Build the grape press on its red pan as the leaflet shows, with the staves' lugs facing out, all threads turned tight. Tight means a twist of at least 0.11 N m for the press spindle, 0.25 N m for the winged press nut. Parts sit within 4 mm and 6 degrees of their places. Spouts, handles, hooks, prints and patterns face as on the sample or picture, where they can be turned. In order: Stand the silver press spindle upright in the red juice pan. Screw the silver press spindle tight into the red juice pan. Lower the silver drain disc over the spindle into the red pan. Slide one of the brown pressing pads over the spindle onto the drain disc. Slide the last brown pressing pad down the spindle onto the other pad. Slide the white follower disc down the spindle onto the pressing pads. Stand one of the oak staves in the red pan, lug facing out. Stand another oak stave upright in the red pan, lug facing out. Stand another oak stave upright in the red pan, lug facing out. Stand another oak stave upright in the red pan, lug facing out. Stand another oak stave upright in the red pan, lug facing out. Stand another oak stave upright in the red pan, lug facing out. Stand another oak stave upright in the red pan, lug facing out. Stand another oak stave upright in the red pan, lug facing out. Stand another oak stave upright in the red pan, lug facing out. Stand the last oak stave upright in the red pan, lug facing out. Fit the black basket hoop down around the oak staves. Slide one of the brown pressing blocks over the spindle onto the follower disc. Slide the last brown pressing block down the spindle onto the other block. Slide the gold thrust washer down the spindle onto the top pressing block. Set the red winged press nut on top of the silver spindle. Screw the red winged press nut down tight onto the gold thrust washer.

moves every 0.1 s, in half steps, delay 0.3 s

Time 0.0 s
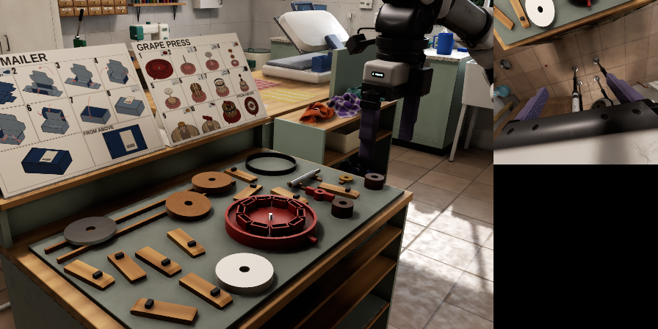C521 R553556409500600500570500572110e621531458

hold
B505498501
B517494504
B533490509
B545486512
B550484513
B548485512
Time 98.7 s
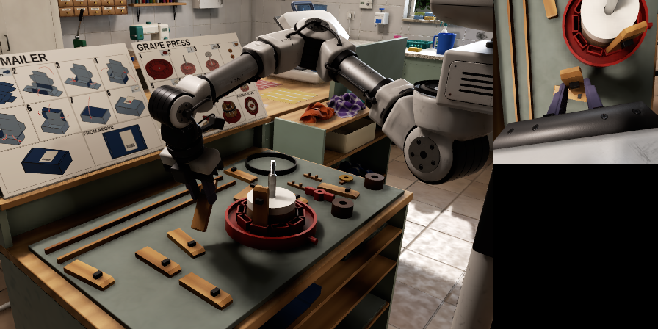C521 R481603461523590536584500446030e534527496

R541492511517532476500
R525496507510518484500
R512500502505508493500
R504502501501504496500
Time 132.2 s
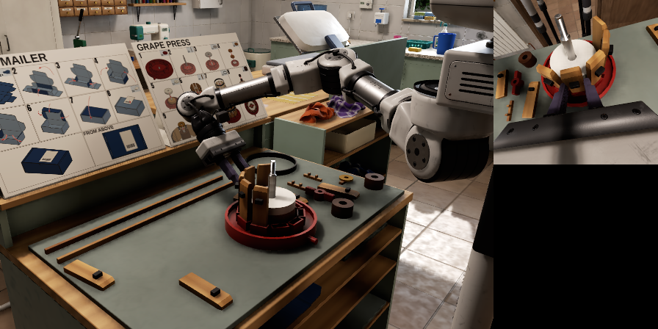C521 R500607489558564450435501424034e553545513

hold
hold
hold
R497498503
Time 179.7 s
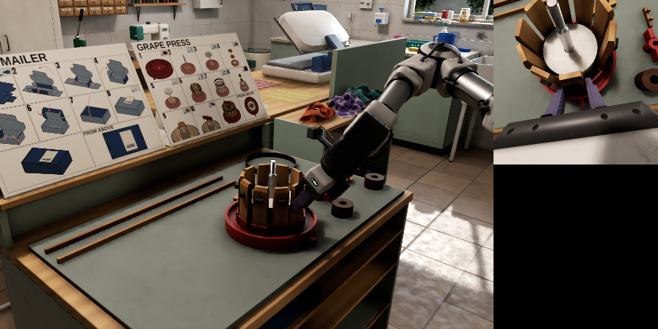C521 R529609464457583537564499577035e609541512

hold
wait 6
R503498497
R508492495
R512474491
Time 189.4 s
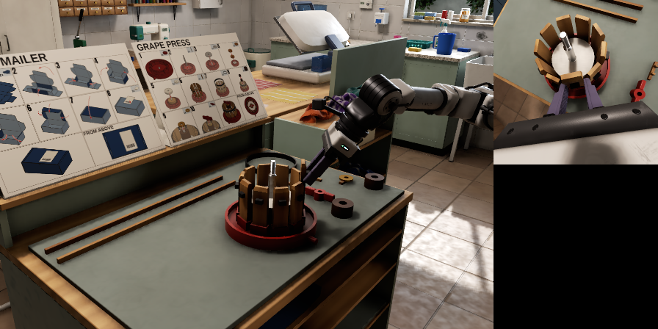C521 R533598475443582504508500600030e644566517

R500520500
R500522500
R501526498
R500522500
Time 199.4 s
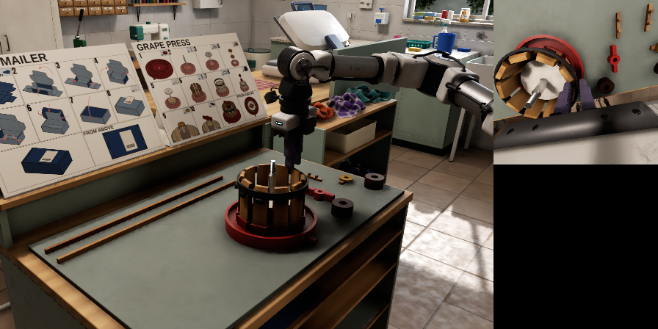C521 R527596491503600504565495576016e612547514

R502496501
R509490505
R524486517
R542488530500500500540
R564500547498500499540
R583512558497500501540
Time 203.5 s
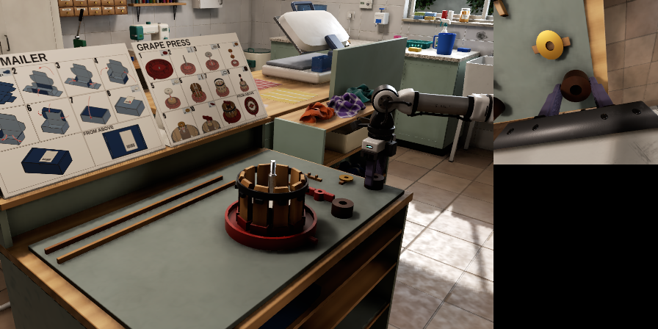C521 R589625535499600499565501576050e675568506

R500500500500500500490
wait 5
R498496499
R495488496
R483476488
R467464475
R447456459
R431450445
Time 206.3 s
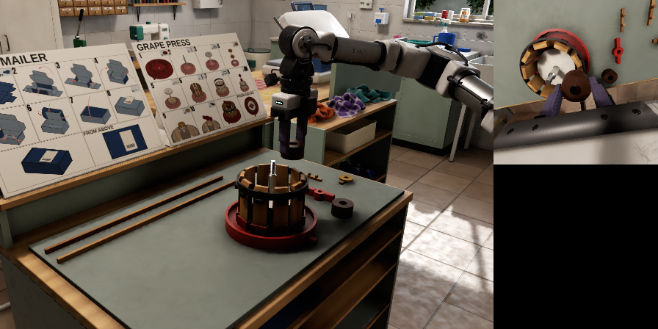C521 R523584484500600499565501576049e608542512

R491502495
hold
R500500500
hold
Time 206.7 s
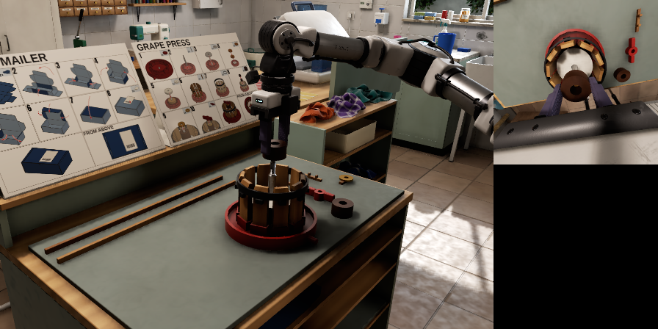C521 R515582477500600499565501576049e598540508

hold
R500504500502500501500
R502512501
R502528501
R500542500
R498546499
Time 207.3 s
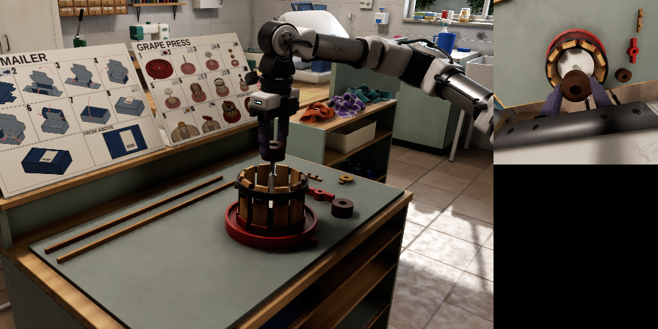C521 R514583476499600500565501576049e598540508

R500546500
R500550500
R500554500
R500554500
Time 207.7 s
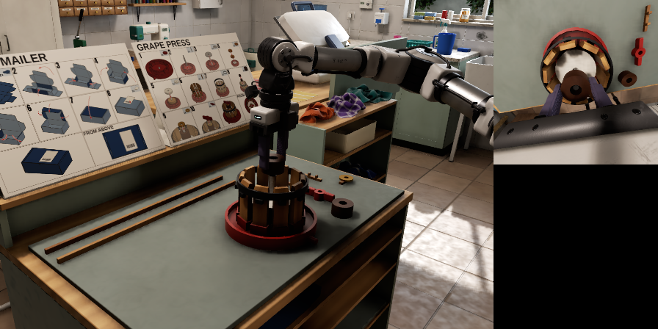C521 R514591477499600500565500576049e598544509

R498546499
R500532500
R500518500500500500512
hold
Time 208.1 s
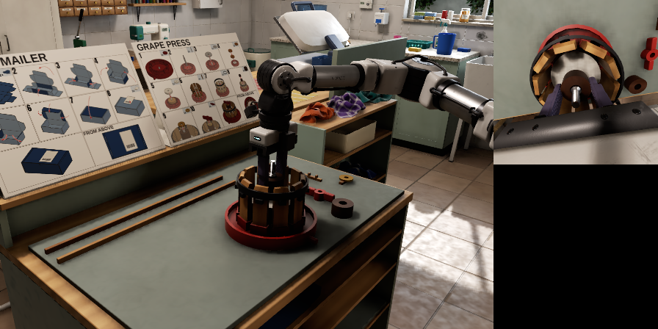C521 R514602477499600500565500576049e599549510

R500502500
hold
hold
hold
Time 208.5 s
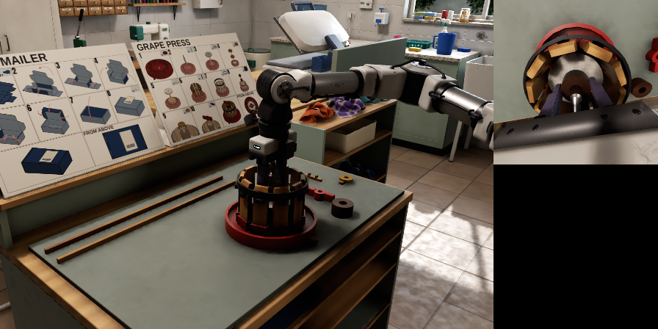C521 R514606477499600500565500576055e598551511

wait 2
R500494500
R500486500
R504468501
R510452502500500500506
R530446500
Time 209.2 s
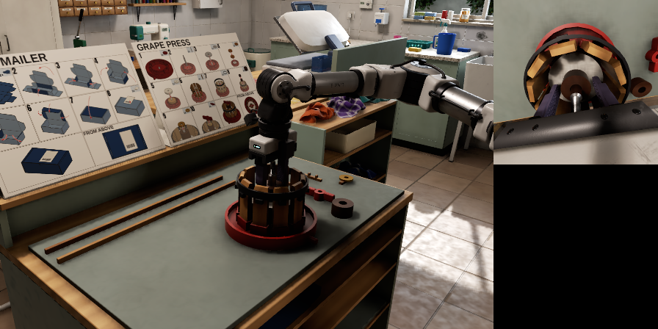C521 R514605477499600500565500576061e598551510

R554450498e544484514
R579466495e567490520
R598488495e584496522
R606512496e594510522
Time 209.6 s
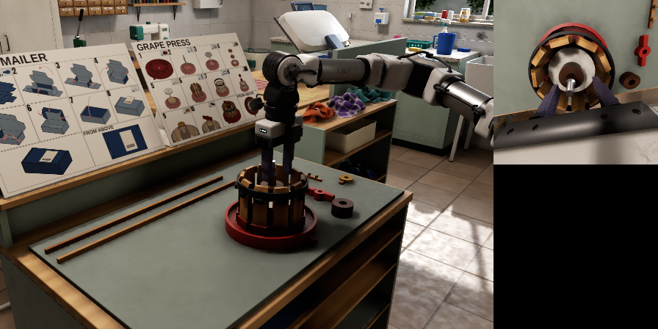C521 R519595477499600500565500576061e601547511

R604530502
R592550516
R579562533
R564566551
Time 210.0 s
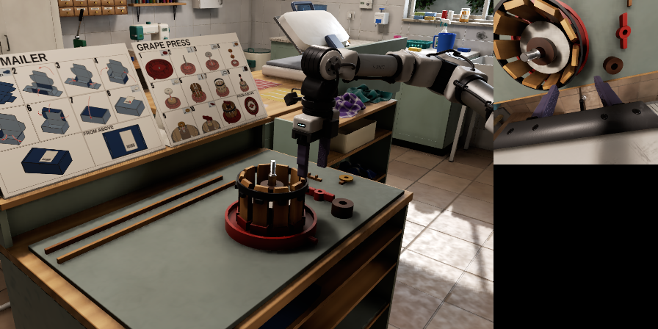C521 R539594476499600500565500576067e618546515

R551564559
R536554558
R525540549
R513524535
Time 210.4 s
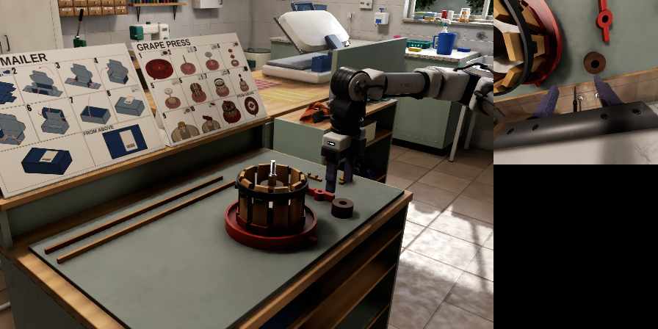C521 R555607484499600500565500576067e637554517

R508514520
R503506510
hold
hold
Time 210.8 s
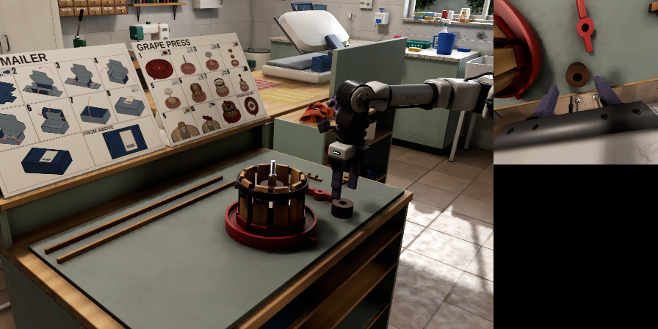C521 R559615493499600500565500576067e647559516

R500500500
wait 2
R500508500
R500518500
R500530500
R498538499
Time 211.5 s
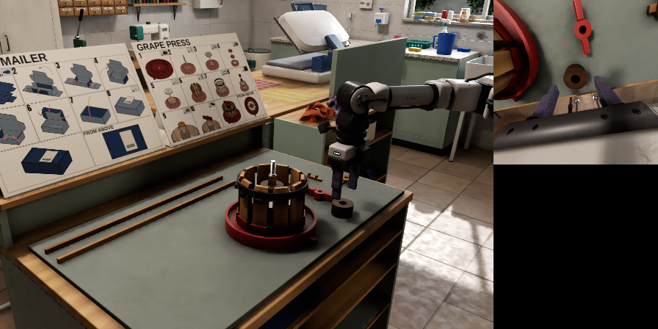C521 R559615494500600500565500576067e647560516

R498536499497500501500
R500528500
R500520500500500500500
R500510500
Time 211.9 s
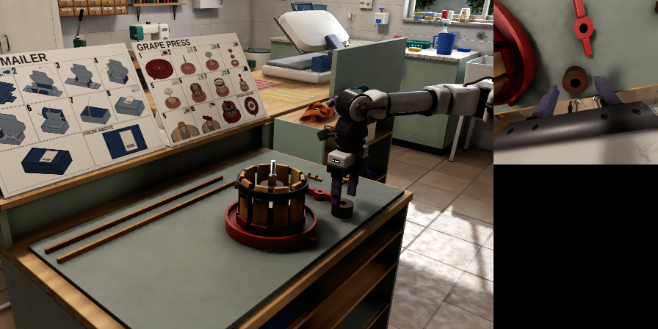C521 R559621494500600500565500576067e647562516

R500504500
hold
hold
R500500500500500500460
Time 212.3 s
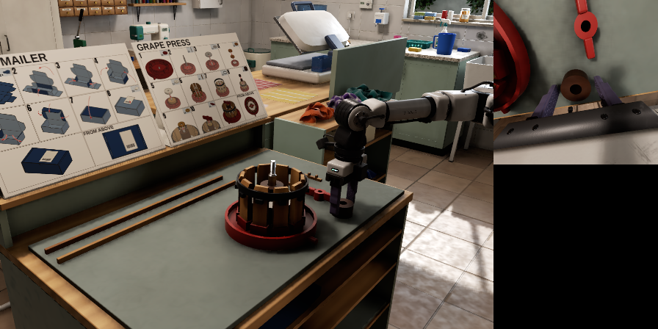C521 R559625494499600499565501576067e647565516

R500500500500500500460
R500500500500500500460
hold
R500500500500500500460
R500500500500500500460
R500500500500500500490
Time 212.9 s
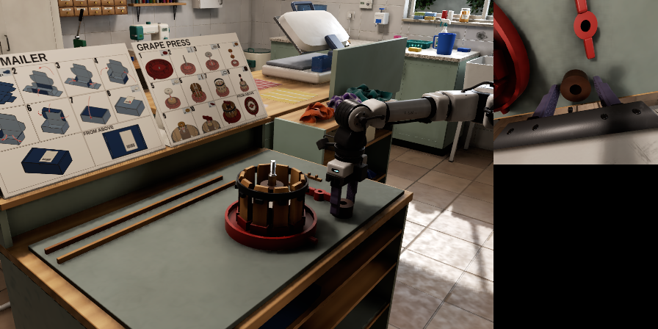C521 R559625494499600499565501576058e648565516

R500500500500500500490
R500500500500500500490
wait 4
R498494499
R496484499
R487466495
R477446492
R462422486
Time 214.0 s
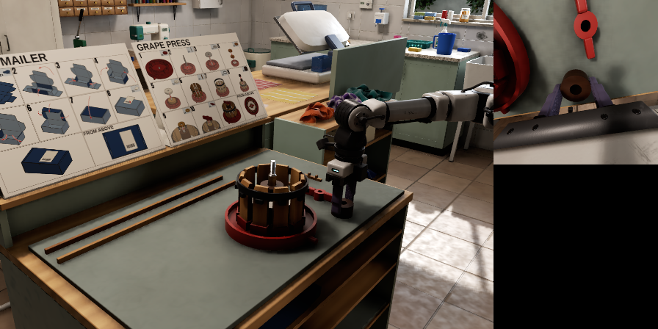C521 R559625494499600499565501576050e647565516

R451406482
R442400477
R437400475
R427408471
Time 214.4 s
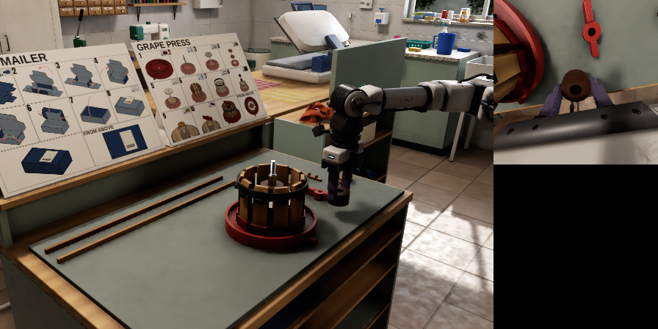C521 R555614492499600499565501576050e642559517

R417420470
R407438464
R403454463
R412472466
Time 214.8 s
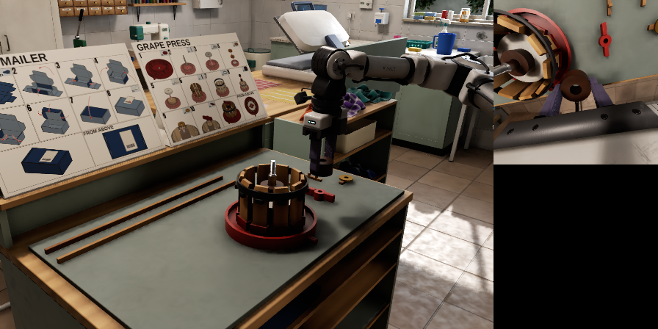C521 R541593487500600499565501576050e626547516

R427486471
R451494482
R474498490
R489502496
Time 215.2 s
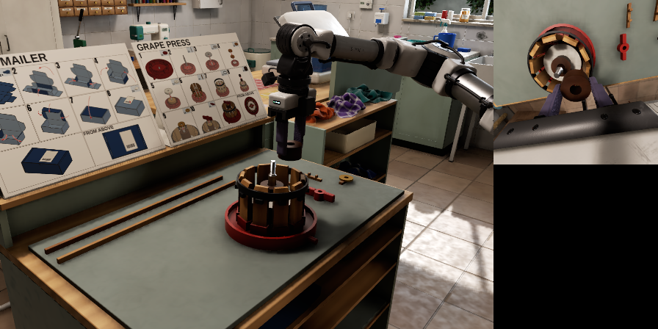C521 R522583479500600499565501576050e605541511

R496502499
hold
hold
hold
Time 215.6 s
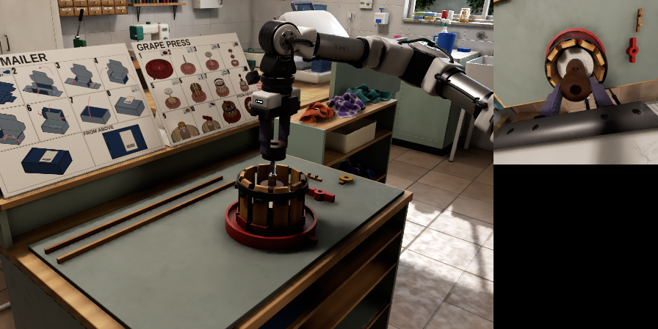C521 R515582476499600500565501576050e598540508

R500504500
R500510500
R500526500
R500540500
R500546500
R500544500
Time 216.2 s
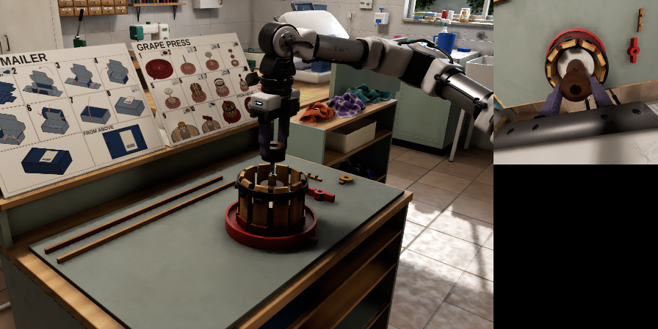C521 R514583476499600500565501576050e598541508

R500542500
R498538499
R500528500
R500516500500500500511
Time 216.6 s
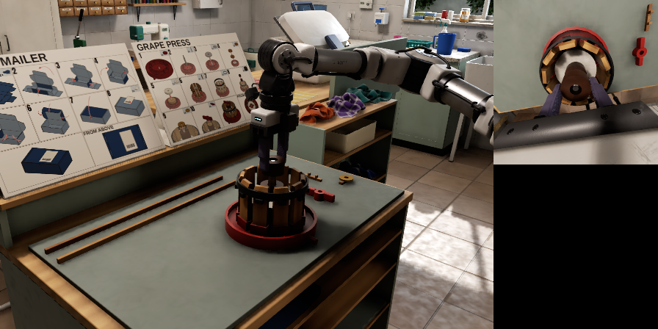C521 R514592476499600500565501576050e599545509

hold
R500502500
hold
hold
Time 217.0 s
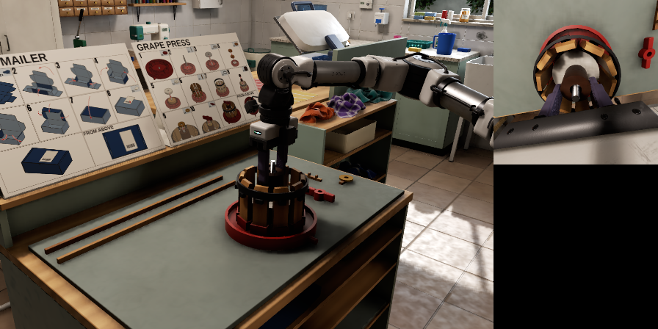C521 R514598476499600499565501576050e599548510

hold
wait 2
R500492500
R501482503
R506464506500504500500
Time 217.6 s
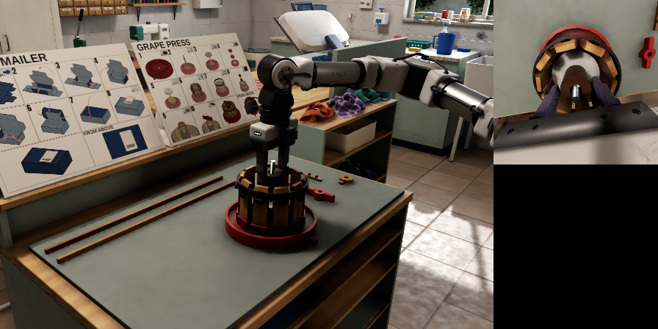C521 R514598476499600499565501576061e599548510

R513448516500510500492
R527442531500518500500
R540452547500526500500
R556482563501536498500
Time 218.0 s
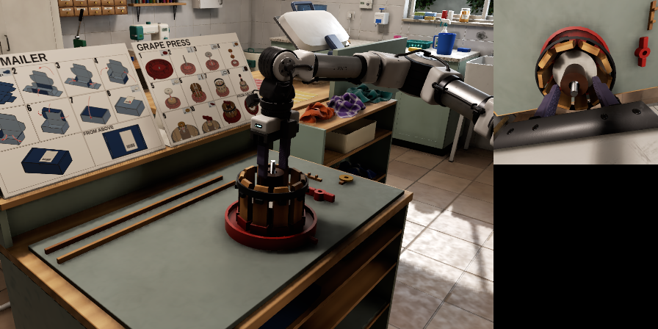C521 R515593477499600499567501575061e599546510

R566512575501542498500
R572536584500546500500
R574548584500548500500
R574552584500548500500
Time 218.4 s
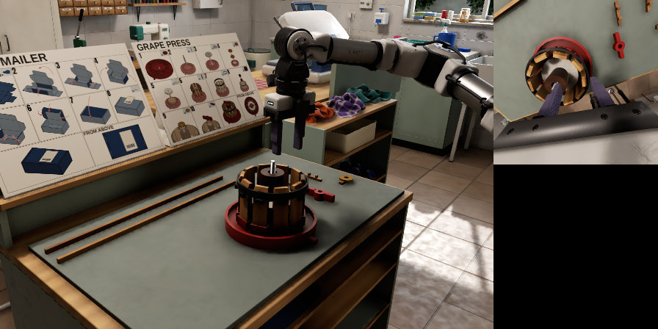C521 R525586488499600500581500559053e609541512

R574552584500548500500
R574552584500548500500
R574552584501548498500
R574552584500548500500
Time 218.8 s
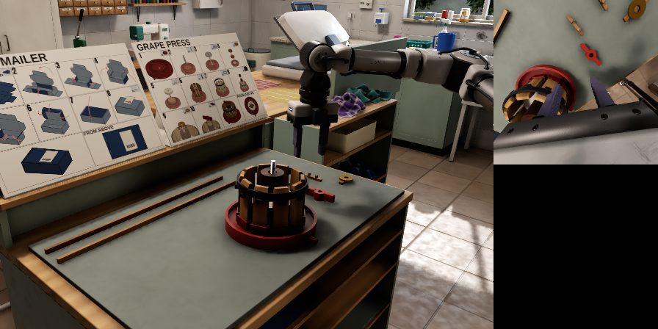C521 R540596506499600500596501527053e628545516

R574552584500548500500
R571550581500546500500
R566546575500542500500e550530493
R556540563501536498500
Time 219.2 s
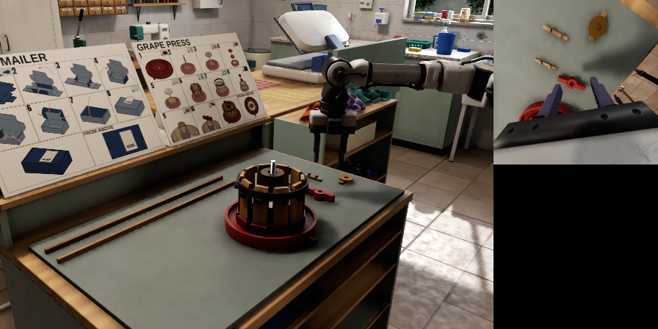C521 R556607524499600500600501492053e644550516

R544532550501530498500
R528520534502518501500
R517510519502510501500
R506504506
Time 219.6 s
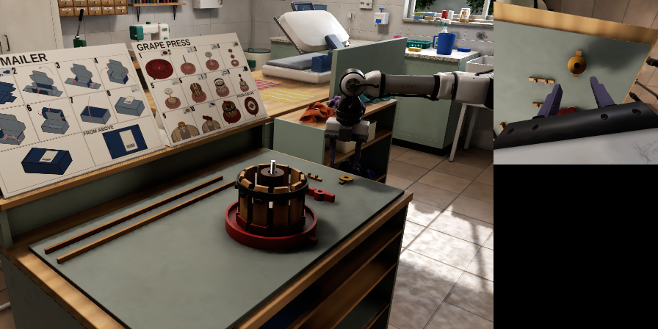C521 R568616539500600500593500463053e655556514

R501502503
R500500500500500500500
hold
hold
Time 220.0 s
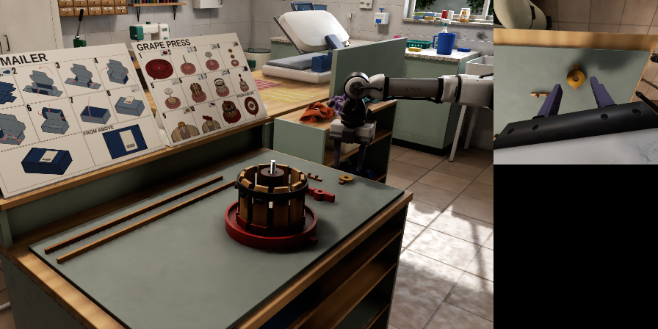C521 R572618543499600501590501457053e658557514

hold
R500510500
R500522500
R500534500
R500536500
R500528500
R500514500
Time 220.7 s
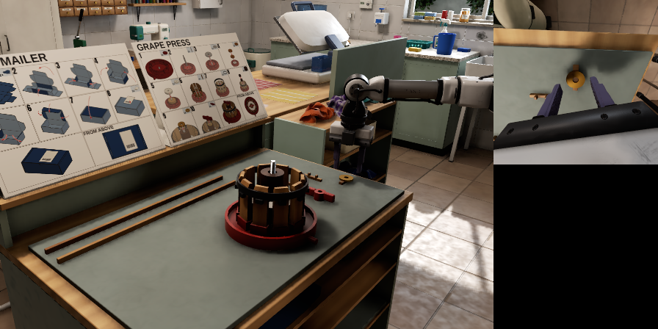C521 R572620543499600501590501457053e658558514

R500506500
hold
hold
R500500500500500500460
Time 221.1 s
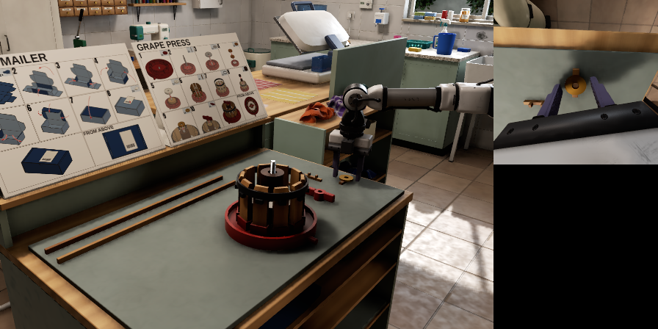C521 R572626543499600501590501457053e658561514

R500500500500500500460
R500502500500500500460
hold
R500500500500500500460
R500500500500500500462
hold
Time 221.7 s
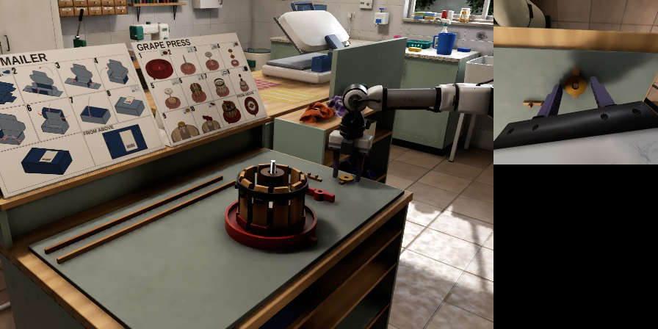C521 R572627543499600501590501457050e658561514

hold
R499494497
R496486494
R483472481
R470462466
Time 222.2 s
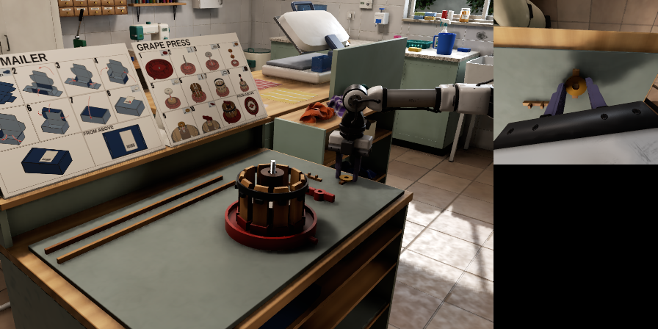C521 R572627543499600501590501457037e658561514

R452452444
R437446428
R428446418
R425444415
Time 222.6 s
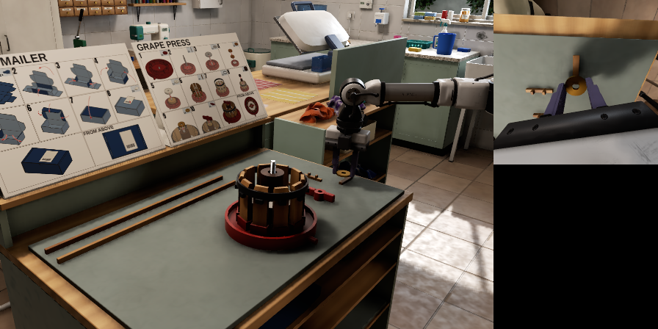C521 R567620538500600501590501457037e656559514

R425444413
R425444413
R425446413
R423446414
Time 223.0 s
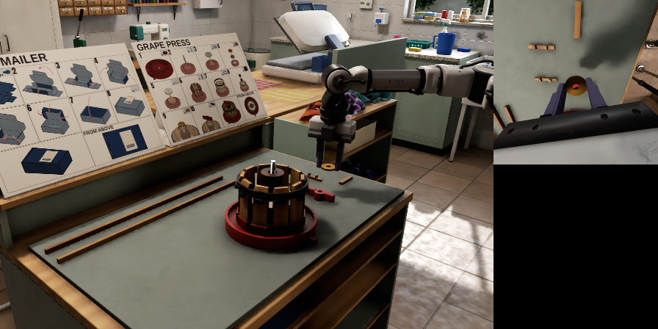C521 R552609520500600501590501457037e645552516

R423444414
R425446415
R426450416
R429456419
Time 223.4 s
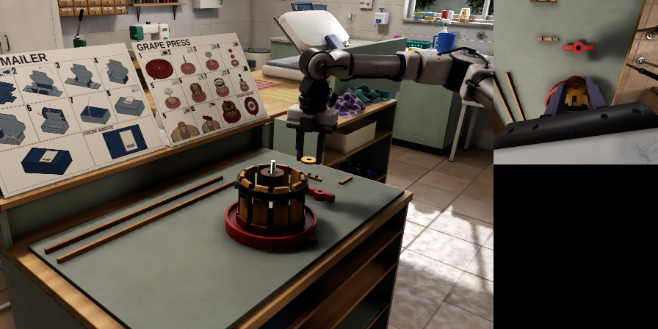C521 R536597502500600501590500457037e628545516

R439468429
R449480441
R466490460
R482498479
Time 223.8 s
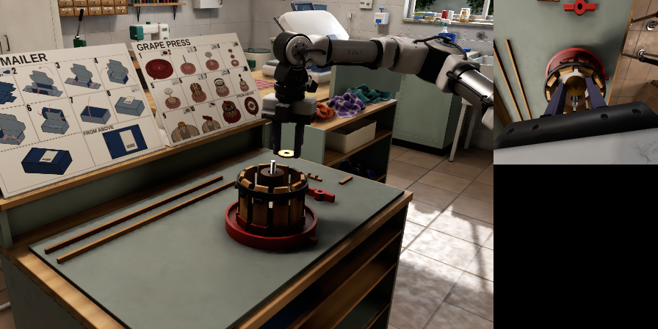C521 R521587484500600501590500457037e609538511

R492502493
hold
hold
hold
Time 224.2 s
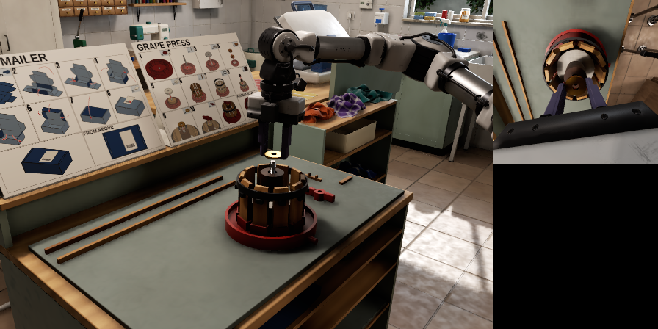C521 R515585477500600501590501457037e600536508

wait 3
R501502498
R501506498
R500510500
R500514500
R500516500
